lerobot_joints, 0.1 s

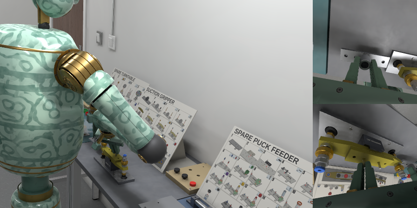R joints 39 35 -85 130 39 -96 90, 319 -57 99, 46 26 -85, -49 87 0, 5. L joints 76 39 -109 110 87 -80 -89, 371 163 70, 1 -1 -100, -18 -98 0, 23. Torso joints 408. Base. Camera -519 -1181 741, 65 70 -30, 75 -66 7
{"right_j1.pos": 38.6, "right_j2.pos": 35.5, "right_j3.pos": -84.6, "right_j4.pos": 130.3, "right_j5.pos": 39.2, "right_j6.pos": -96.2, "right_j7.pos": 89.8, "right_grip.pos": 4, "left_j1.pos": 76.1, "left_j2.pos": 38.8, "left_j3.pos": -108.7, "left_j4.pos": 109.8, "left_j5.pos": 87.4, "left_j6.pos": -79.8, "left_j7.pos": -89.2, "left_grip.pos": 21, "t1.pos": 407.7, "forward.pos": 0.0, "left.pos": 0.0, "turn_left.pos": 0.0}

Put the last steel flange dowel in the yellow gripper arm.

{"right_j1.pos": 38.4, "right_j2.pos": 35.5, "right_j3.pos": -84.8, "right_j4.pos": 129.8, "right_j5.pos": 38.5, "right_j6.pos": -95.5, "right_j7.pos": 89.5, "right_grip.pos": 0, "left_j1.pos": 76.1, "left_j2.pos": 38.8, "left_j3.pos": -108.7, "left_j4.pos": 109.9, "left_j5.pos": 87.4, "left_j6.pos": -79.8, "left_j7.pos": -89.2, "left_grip.pos": 12, "t1.pos": 407.7, "forward.pos": 0.0, "left.pos": 0.0, "turn_left.pos": 0.0}
